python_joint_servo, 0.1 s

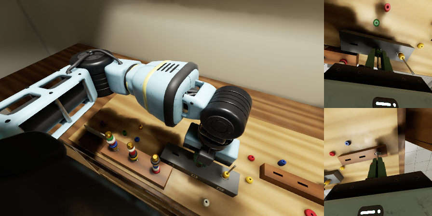R joints 119 64 -87 112 91 -93 48, 469 -329 904, -1 0 -100, 0 -100 0, 3. L joints 114 16 -87 113 86 -94 97, 391 7 878, 1 0 -100, -1 -100 0, 18. Torso joints 368. Base. Camera 199 36 1268, 61 30 -74, 45 -90 0
right.servo_j([2.077, 1.117, -1.510, 1.958, 1.592, -1.623, 0.846])
right.gripper.move(0.003)
left.servo_j([1.997, 0.280, -1.516, 1.979, 1.493, -1.635, 1.687])
left.gripper.move(0.018)
torso.move(0.368)
base.move(0.000, 0.000, 0.000)

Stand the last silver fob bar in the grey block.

right.servo_j([2.105, 1.118, -1.544, 1.958, 1.599, -1.612, 0.846])
right.gripper.move(0.000)
left.servo_j([1.988, 0.281, -1.555, 1.975, 1.469, -1.600, 1.693])
left.gripper.move(0.040)
